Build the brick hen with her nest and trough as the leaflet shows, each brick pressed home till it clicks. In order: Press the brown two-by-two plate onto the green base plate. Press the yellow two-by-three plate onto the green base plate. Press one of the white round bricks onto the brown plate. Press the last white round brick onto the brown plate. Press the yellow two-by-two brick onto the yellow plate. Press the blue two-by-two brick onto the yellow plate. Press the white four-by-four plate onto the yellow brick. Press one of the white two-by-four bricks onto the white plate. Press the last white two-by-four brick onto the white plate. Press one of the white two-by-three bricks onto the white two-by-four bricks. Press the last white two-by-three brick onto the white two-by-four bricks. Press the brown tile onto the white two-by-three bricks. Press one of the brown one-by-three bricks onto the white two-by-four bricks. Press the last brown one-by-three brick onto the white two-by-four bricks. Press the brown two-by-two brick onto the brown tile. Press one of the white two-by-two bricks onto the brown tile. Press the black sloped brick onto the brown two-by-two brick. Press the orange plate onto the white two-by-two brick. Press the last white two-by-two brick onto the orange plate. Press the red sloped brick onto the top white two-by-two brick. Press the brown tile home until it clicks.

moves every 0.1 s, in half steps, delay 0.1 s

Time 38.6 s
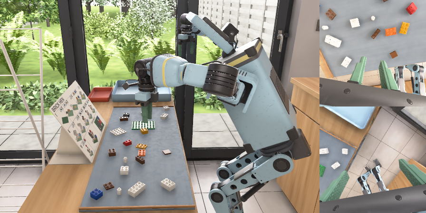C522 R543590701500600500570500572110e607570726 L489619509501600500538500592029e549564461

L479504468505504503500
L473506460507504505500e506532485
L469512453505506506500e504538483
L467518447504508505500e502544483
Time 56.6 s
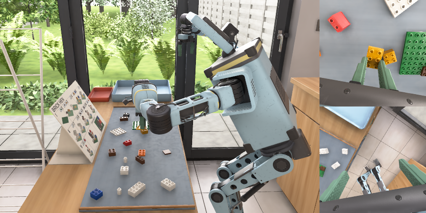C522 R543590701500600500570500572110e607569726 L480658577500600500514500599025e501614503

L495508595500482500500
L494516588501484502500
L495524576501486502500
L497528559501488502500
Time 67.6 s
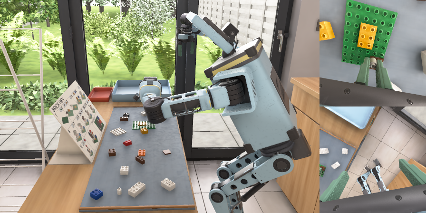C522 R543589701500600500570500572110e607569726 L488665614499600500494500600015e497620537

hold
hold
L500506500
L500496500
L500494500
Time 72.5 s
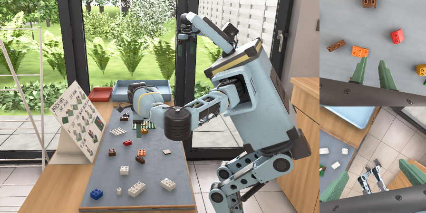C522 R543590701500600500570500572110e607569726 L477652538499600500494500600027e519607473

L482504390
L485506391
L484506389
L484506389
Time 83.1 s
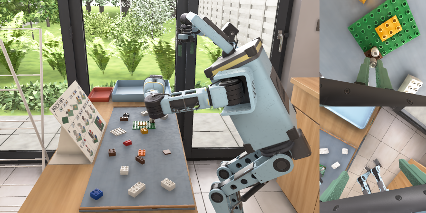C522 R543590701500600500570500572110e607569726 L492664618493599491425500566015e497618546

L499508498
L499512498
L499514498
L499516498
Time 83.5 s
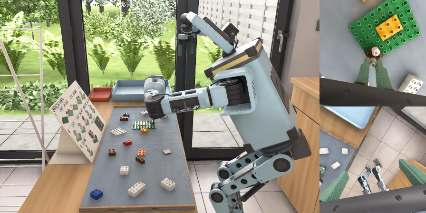C522 R543589701500600500570500572110e607569726 L493664619492599492425500566015e497618546

hold
hold
L499504498
L500494500
L500492500e497488500
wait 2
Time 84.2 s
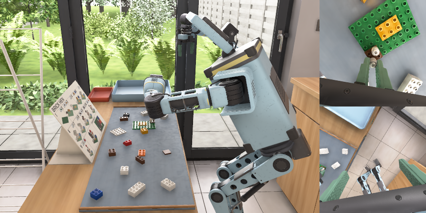C522 R542590701500600500570500572110e607569726 L493664619493599491425500566015e497617546

hold
hold
L499502498
L497504497
L499506498
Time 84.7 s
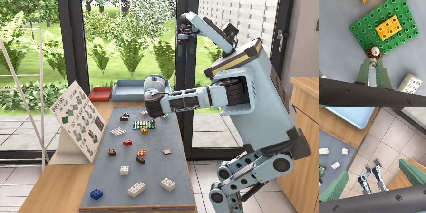C522 R543590701500600500570500572110e607569726 L493663618493599491425500566015e497617546

L501506502
L500504503
L497502500
hold
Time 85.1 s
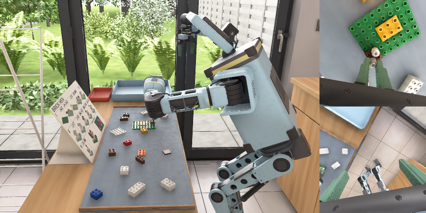C522 R543590701500600500570500572110e607569726 L492665618493599491425500566015e497617546

L499502496
L500504497
L501508502
L501510502
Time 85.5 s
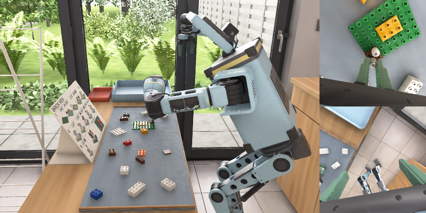C522 R543590701500600500570500572110e607569726 L492665618493599492425500566015e497617545

L501510502
L500508500
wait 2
L500500500
L500494500
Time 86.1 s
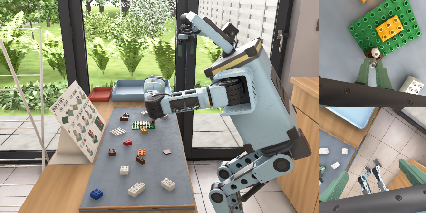C522 R543590701500600500570500572110e607569726 L492665618493599492425500566015e497618546

L498492501
hold
hold
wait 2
L514494517491500508500
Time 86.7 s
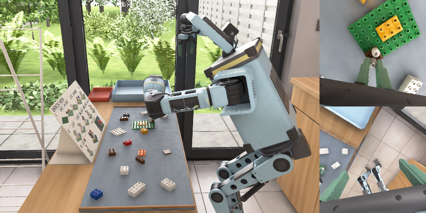C522 R543590701500600500570500572110e607569726 L492664618493599492425500566015e497617546

L527488530483502514500e505472560
L520488525488502510500e503466547
L506494508495500504500e500478516
L500502500e500492503
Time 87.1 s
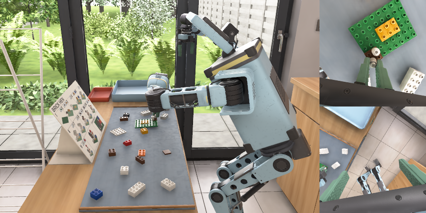C522 R543590701500600500570500572110e607569726 L496663623486598484425500566015e498613554

L500506500
L500506503
L500504503
L500504500
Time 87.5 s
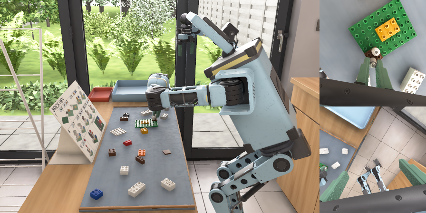C522 R543590701500600500570500572110e607569726 L496664623486598483425501566015e498612555

L502502499
L502500496
hold
L497500497
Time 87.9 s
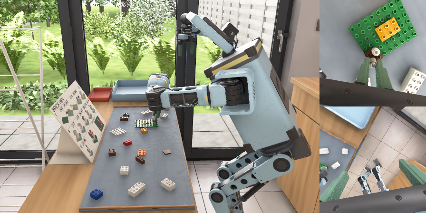C522 R543590701500600500570500572110e607569726 L496664622486598484425500566015e498612554

L496500498
L497500503
L498500504
L501500504
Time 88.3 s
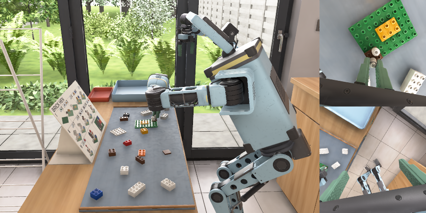C522 R543590701500600500570500572110e607569726 L495664622486598483425501566015e498612554

L505500503
L506500501
L505500496
L501500494
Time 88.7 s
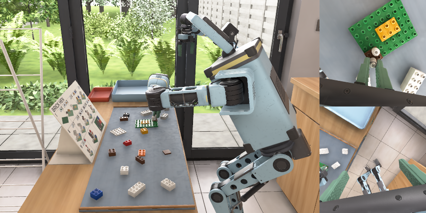C522 R543590701500600500570500572110e607569726 L496664623486598484425500566015e498613555

L496500495
L496502498
L498506504
L500508503
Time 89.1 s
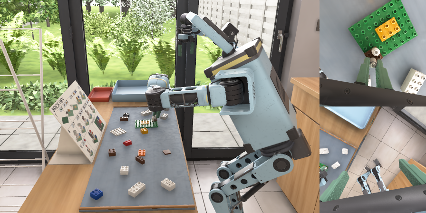C522 R543590701500600500570500572110e607569726 L496664622486598484425500566015e498613554

L500508500
hold
hold
L500504500
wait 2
L500498500
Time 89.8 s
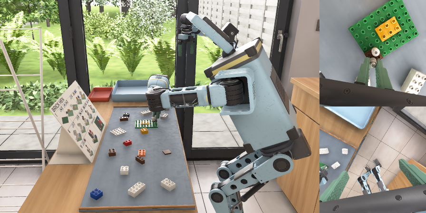C522 R543590701500600500570500572110e607569726 L496665623486598483425500566015e498613554

L500492500
hold
hold
hold
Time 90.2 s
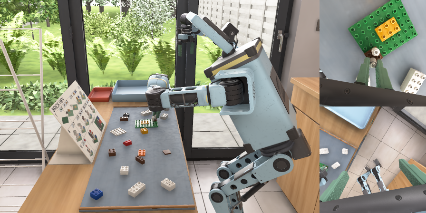C522 R543590701500600500570500572110e607569726 L496664623486598484425501566015e498613554

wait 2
L511494514
L522490523
L518492519
L505498506
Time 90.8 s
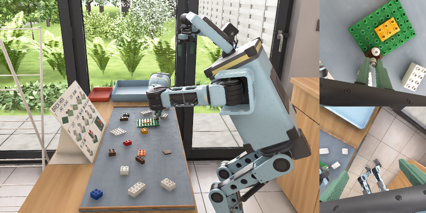C522 R543590701500600500570500572110e607569726 L499663626486598484425501566015e499613557

L500502500
L499506498
L500506500
L499506498
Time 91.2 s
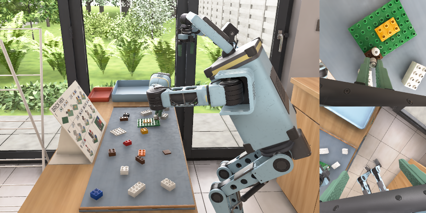C522 R543590701500600500570500572110e607569726 L499664626486598483425500566015e499613558

hold
L502502499
L504500502
L503500503
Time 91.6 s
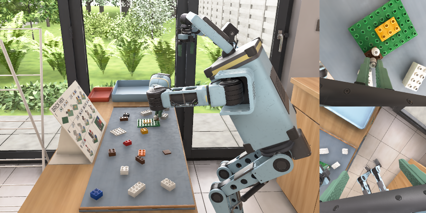C522 R543590701500600500570500572110e607569726 L499664626486598483425500566015e499613558

L500500503
L497500503
hold
L496500498
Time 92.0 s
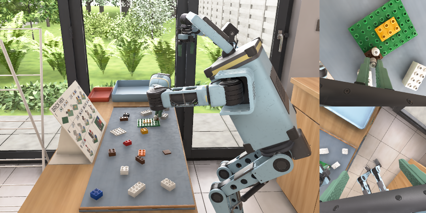C522 R543590701500600500570500572110e607569726 L499664626486598483425501566015e499613558

L499500496
L502500496
L503500497
L506500501
